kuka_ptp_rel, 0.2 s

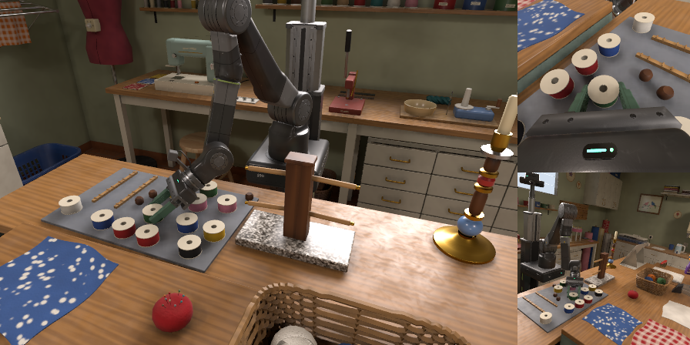R joints 22 50 112 -142 40 -13, 563 -246 27, 51 -64 -58, -78 -63 0, 52. Torso joints 406. Base. Camera 1212 255 570, -84 -27 -48, -31 95 0

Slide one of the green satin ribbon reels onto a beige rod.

PTP_REL {A1 -0.20, A2 0.00, A3 -0.03, A4 0.70, A5 -0.02, A6 -0.28}
GRIP(41.8)
